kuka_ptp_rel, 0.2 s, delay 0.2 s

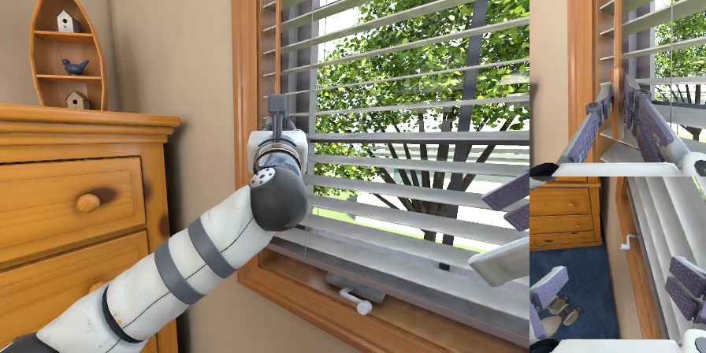R joints 156 73 106 122 116 93 23, 320 -234 1130, 60 32 -73, 58 -81 12, 120. L joints 101 -5 125 83 -25 63 62, 593 -78 1245, 91 -14 40, -15 -99 0, 16. Torso joints 398. Camera 143 -9 1219, 98 -10 -17, -10 -100 0

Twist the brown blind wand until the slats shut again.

R: GRIP(120.0)
L: PTP_REL {A1 1.09, A2 -0.42, A3 -0.96, A4 -1.06, A5 0.31, A6 1.19, A7 0.26}
L: GRIP(25.7)
